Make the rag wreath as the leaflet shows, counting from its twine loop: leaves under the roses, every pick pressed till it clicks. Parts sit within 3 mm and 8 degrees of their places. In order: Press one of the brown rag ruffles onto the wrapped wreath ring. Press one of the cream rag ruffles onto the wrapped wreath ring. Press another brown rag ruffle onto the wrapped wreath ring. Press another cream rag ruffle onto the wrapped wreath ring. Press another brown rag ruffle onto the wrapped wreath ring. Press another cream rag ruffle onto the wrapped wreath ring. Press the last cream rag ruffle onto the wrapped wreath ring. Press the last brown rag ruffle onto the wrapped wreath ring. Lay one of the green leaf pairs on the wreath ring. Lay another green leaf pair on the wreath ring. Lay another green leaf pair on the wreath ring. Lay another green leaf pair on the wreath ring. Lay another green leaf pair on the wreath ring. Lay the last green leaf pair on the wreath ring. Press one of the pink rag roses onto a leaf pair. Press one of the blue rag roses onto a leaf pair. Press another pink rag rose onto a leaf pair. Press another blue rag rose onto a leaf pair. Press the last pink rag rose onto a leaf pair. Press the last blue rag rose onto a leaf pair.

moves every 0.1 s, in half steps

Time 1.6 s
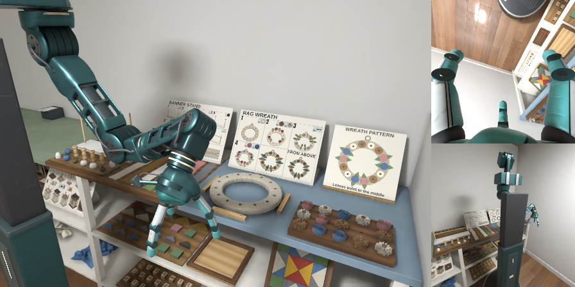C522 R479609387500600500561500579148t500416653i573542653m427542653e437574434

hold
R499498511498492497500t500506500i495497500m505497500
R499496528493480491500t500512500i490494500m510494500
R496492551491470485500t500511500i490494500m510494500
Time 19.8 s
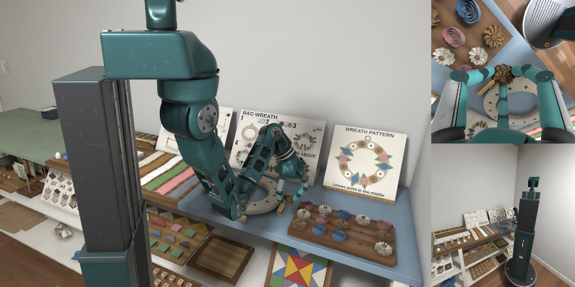C522 R560640473501600500402501520038t500473652i523514652m476514652e509623436

R405506563501468502500
R414504559501470502500
R426502552498474501500
R444502538498480501500
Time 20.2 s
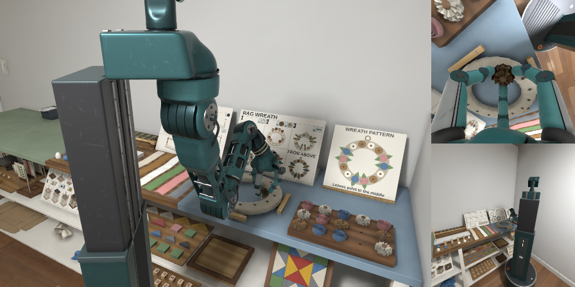C522 R541641486501600499400501498038t500473652i523513652m476514652e500624439

R462502527501486502500
R483502513
R495500504
hold
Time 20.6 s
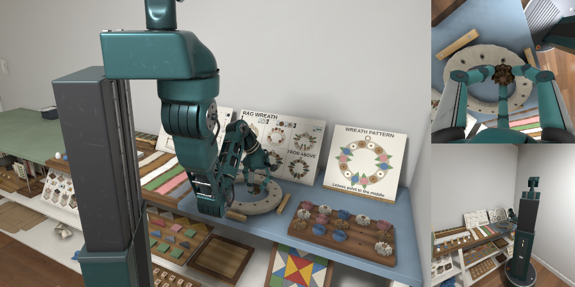C522 R536641490500600500400500492038t500473652i523513652m476514652e498624440

hold
hold
R502516496
R504532492
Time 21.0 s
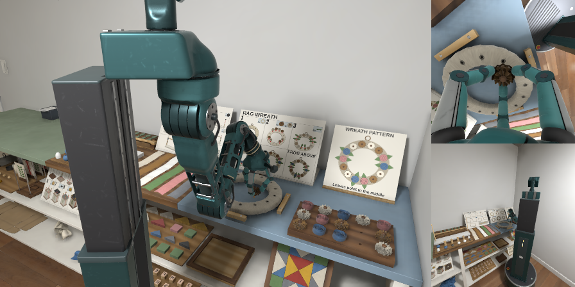C522 R536644489500600500400500492038t500473652i523513652m476514652e498624439

R503538490
R504534492
R502532496
R500528500
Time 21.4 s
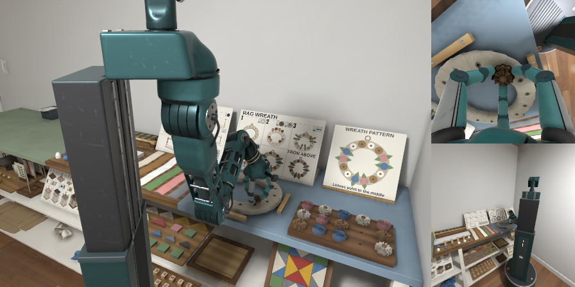C522 R537651488500600500400500492038t500473652i523513652m476514652e497626435

R500518500
hold
hold
hold
R500512500
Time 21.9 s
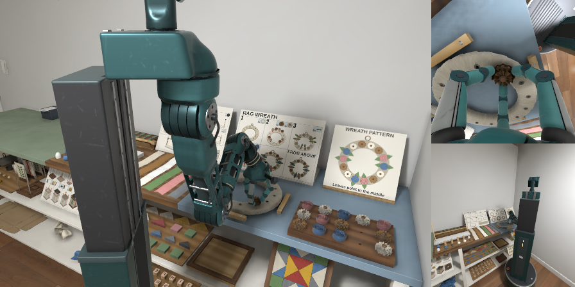C522 R537653488500600500400500492038t500473652i523513652m476514652e496626433

R500526500
R500528500
R499526498
R500528500
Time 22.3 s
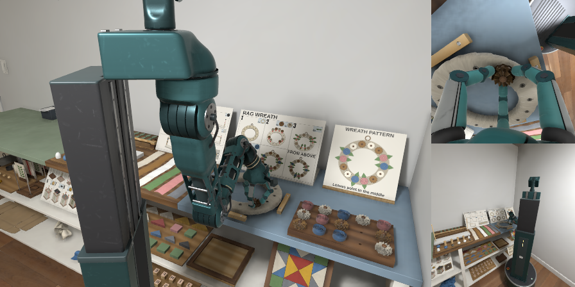C522 R537655488501600501400501492037t500473652i523513651m476514651e496627432

R500528500
R500528500
hold
R500518500
R500506500
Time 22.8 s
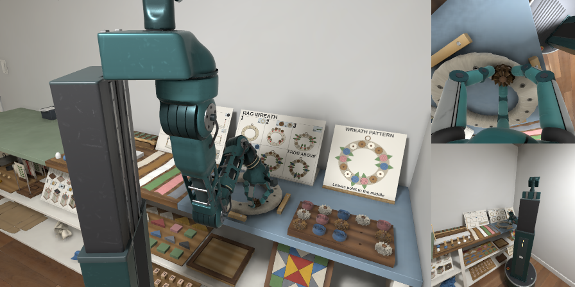C522 R537655488501600501400501492037t500473651i523513651m476514651e496627432

R500496500
R500486500
R500484500501500502500
R499490498
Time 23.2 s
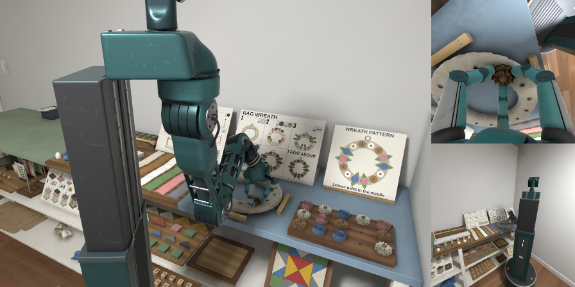C522 R537653488500600500400500492037t500473651i523513651m476514651e496627433

hold
hold
hold
R500510500t500517493i479488490m521488490
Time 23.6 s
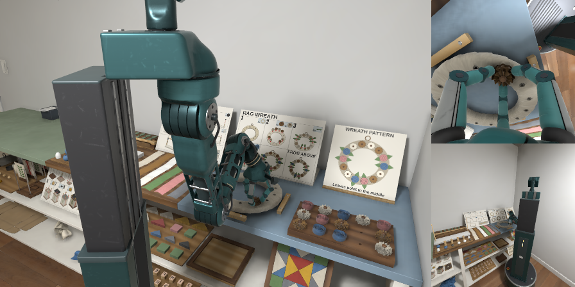C522 R537653488500600500400500492038t500473651i523513651m476514652e496626433

R500518500t500499500i499500500m501500500
R500512500i501500500m499500500
R500502500t500499500m499501500
R500486500t500499500i501500500m499501500
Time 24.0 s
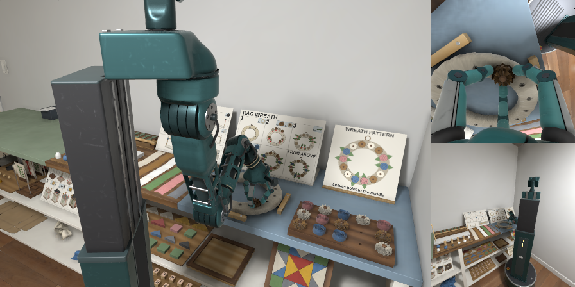C522 R537655488500600500400500492042t500471652i525515652m474515652e496627433

R502468499t500498500i501501500m498501500
R515452491t500497500i503502500m497502500
R536448477500502500500t500497500i504502500
R564468458t500497500
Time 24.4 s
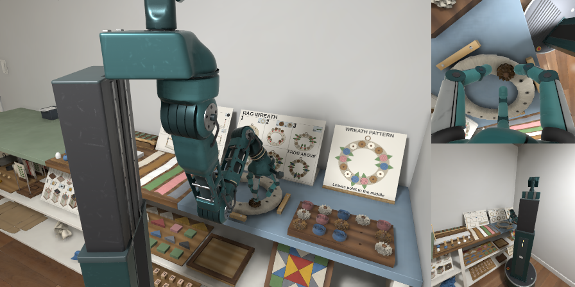C522 R542645485500600501400500493049t500467652i528516652m471517652e499625435

R587490443500504500500m499501500
R599502436
R599504436499502498500i501501500
R599502436499504498500
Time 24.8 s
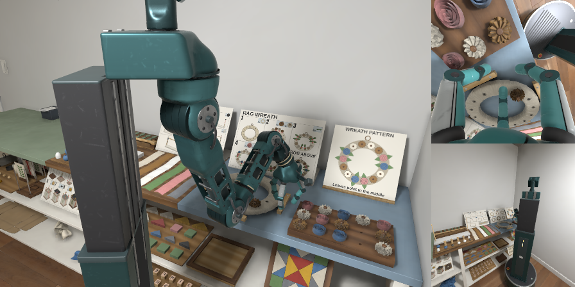C522 R560645473499600500400499495052t500466652i529517652m470517652e507625431

R599502436
R598502437
R597504435499504498500
R599504436
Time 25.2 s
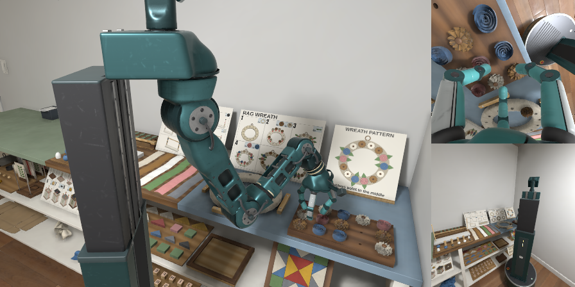C522 R584646457499600500400499498052t500466652i530517652m470517652e517622428

R599504436502504499500
R599502436
R599502436500502497500
R599502436499504498500
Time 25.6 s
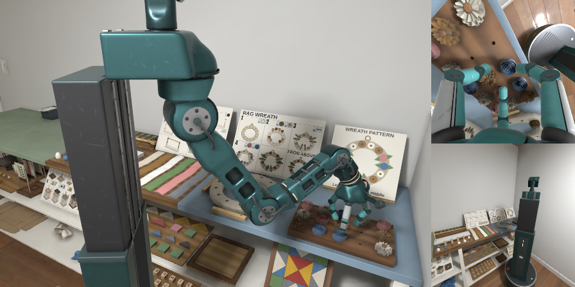C522 R603646444499600501400499499052t500466652i530517652m470517652e530617424

R596502438499504498500
R590502443
R578502450500502497500
R559502462
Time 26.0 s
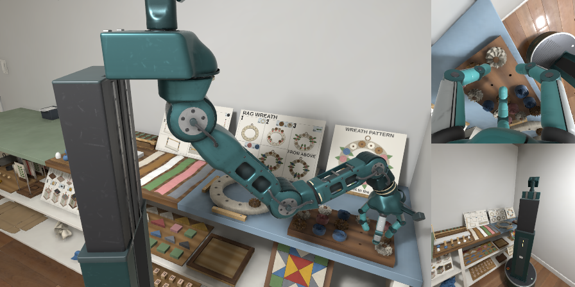C522 R624647430499600500400499502052t500466652i530517652m470517652e543607419

R542500475500502497500
R520500490
R506500498
hold
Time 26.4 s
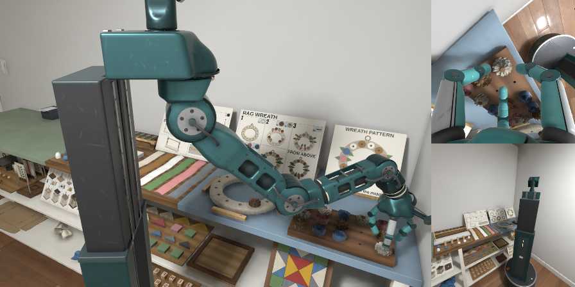C522 R628647428500600500400500502052t500466652i530517652m470517652e547604418

hold
hold
R501516502
R502534503
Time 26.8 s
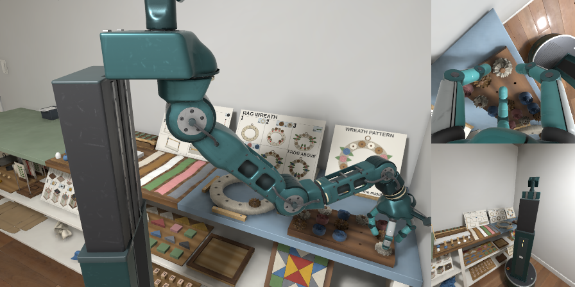C522 R628648428500600500400500502052t500466652i530517652m470517652e547604418

R501540502
R501536502
R500524500
hold
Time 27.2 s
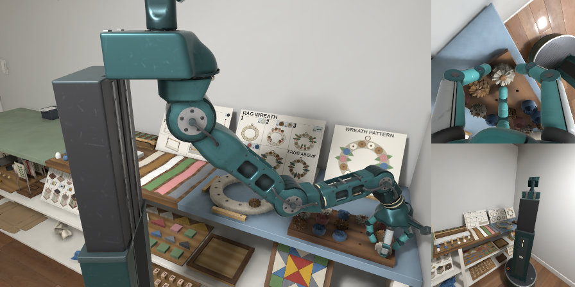C522 R628656428500600500400500502052t500466652i530517652m470517652e546605418

hold
hold
R500500500t500504500i496498500m504497500
Rt500510500i491495500m509495500
R500502500t500503500i495497499m505497499
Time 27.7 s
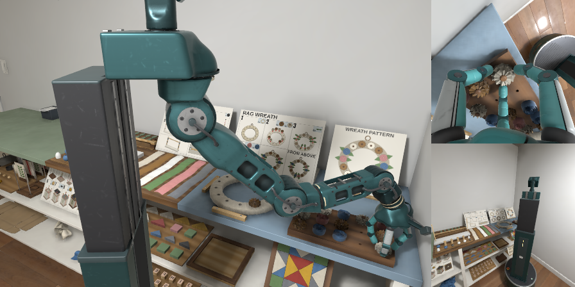C522 R629656428500600500400500502042t500471652i526515652m475515653e546605418

R500502500t500513495i483490493m518490492
R500502500498500501500t500524488i470483482m531482481
R500496500t500531484i463479475m537479474
R500480500
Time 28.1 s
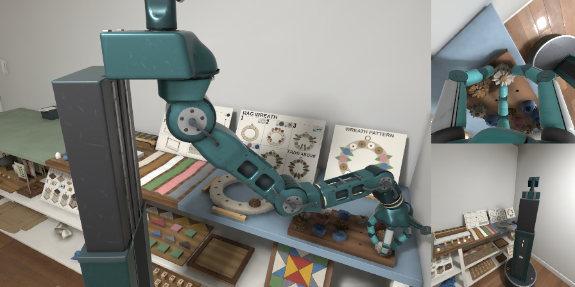C522 R628655428499600500400499502038t500473651i524514651m477513651e546605418

R500462500
R500440500
R492426506500498500500m535479475
R462438532500496500500
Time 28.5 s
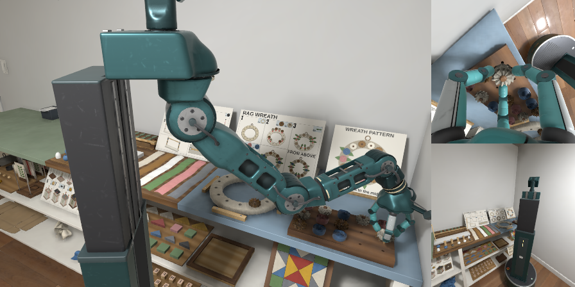C522 R627642429500600500400500502038t500473651i524514651m477513651e547603418

R431462558500496500500
R412486573
R406498578498498501500
R406504578500496503500
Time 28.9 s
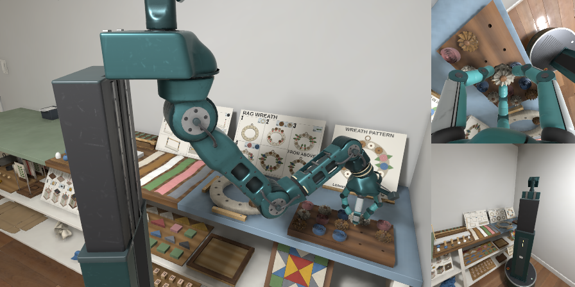C522 R611639443501600500400501500038t500473651i524514651m477513651e537612425

R408506577
R408508577500498503500
R408508577500496503500
R409506578
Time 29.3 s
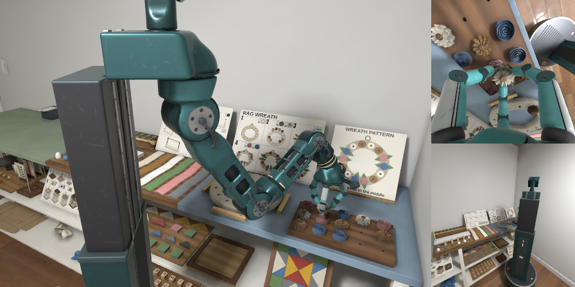C522 R589640462500600500400500497038t500473651i524514651m477513651e525618431

R409504578500496500500
R408504577
R408506574501498502500
R409506575500496503500
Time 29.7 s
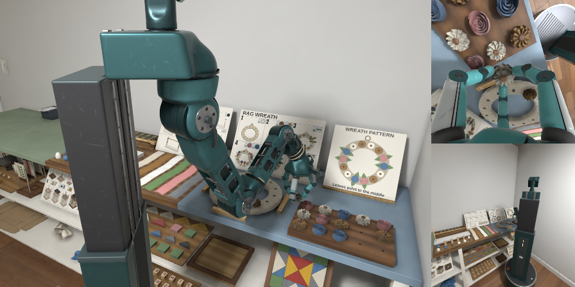C522 R569641479501600500400501495038t500473651i524514651m477513651e515620437

R411504574
R417504569501498502500
R427504562501498502500
R444504546
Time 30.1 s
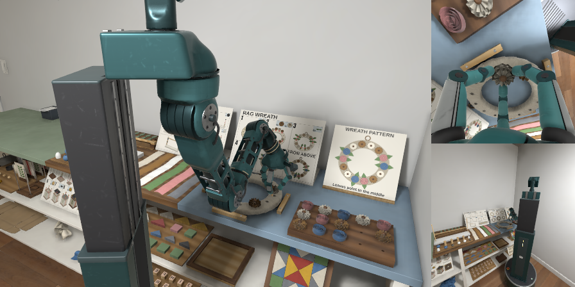C522 R552642493500600500400500493038t500473651i524514651m477513651e507620443

R463502531500498500500
R482500516
hold
Ri465479476m535479476
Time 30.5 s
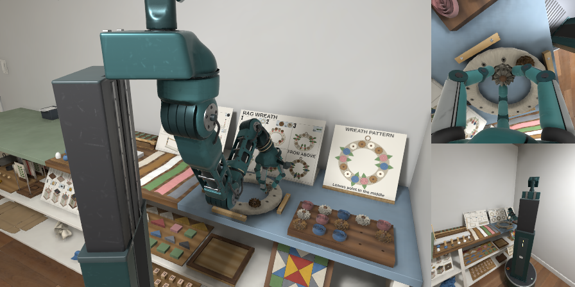C522 R548642496500600500400500492038t500473651i524514651m477513651e505620445

hold
hold
R502514493501500502500
R504528489i465479476m535478476
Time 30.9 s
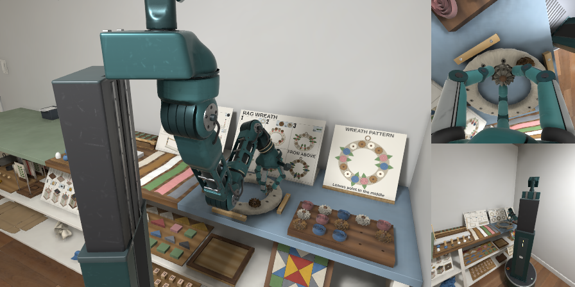C522 R549644495500600500400500492038t500473651i524514651m477513651e505620444

R506534488i465479476m535478476
R505532491i465479476m535478476
R502530496i465479476m535478476
R499528498i465478476m535478476
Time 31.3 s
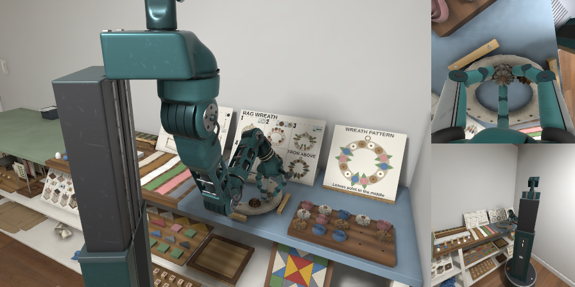C522 R549651494500600500400500492038t500473651i524514651m477513651e504622441

R498516501i465478476m534478476
R500506500i466478476m534478476
Rt500530484i466478476m534478476
Ri466478476m534478476
R500500500i466478476m534478476
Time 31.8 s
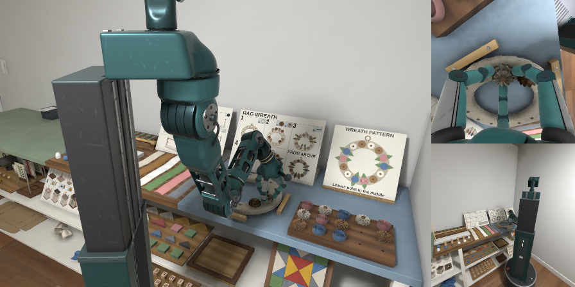C522 R549653494500600500400500492038t500473651i524514651m477513651e503623440

R500512500i466478476m534478476
R500524500i466478476m534478476
R500526500i466478476m534478476
R499524498i465478476m534478476
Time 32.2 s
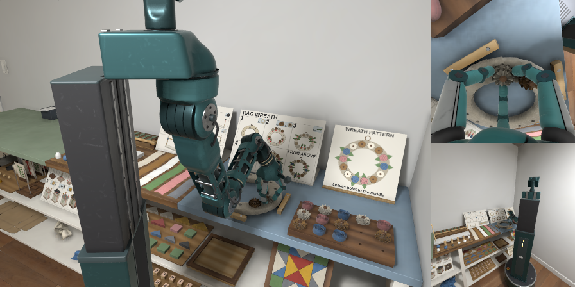C522 R549655494500600501400501492037t500473651i524514651m477513651e503623439

R499528498i466478476m534478476
R500528500
hold
R500526500
R500516500
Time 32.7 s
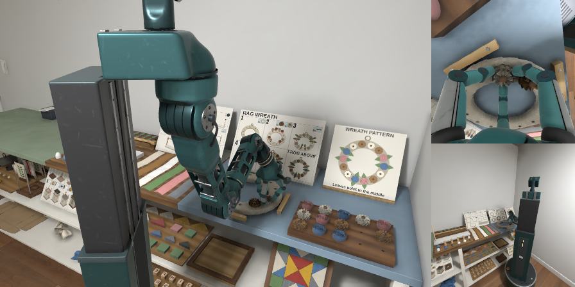C522 R549655494501600501400501492037t500473651i524514650m477513651e502623439

R500504500
R500494500
R500484500
R499484498
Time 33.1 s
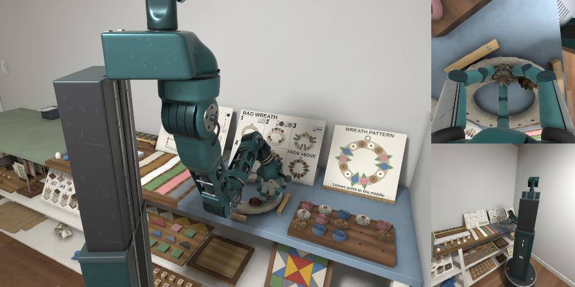C522 R550653494500600500400500492038t500473651i524514651m477513651e503623440

Rt500529485m536479475
hold
hold
R501498502
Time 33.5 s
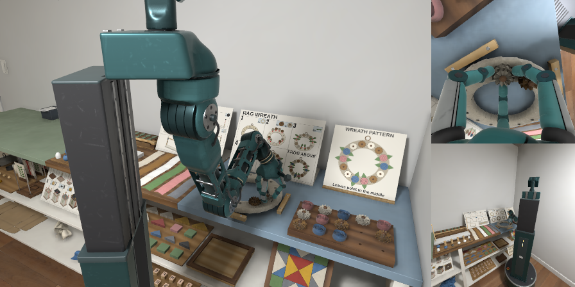C522 R549653494500600500400500492038t500473651i524514651m477513651e503623440

hold
hold
hold
R500512500
R500524500
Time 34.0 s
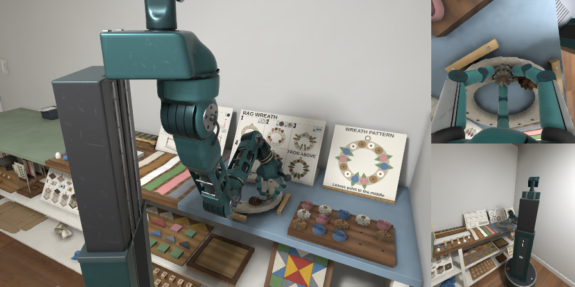C522 R549654494500600500400500492038t500473651i524514651m477513651e503623440

R500524500
R500522500
R500530500
R500534500
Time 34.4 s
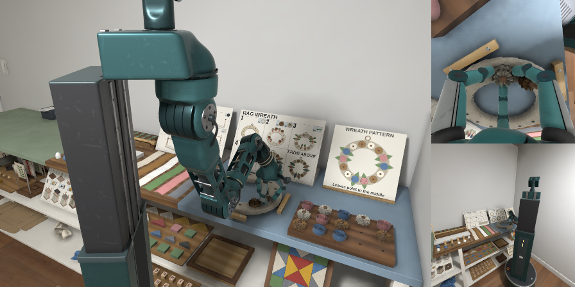C522 R549655494501600501400501492037t500473651i524514650m477513651e502623439

R500534500
R500532500
R500520500
R500504500
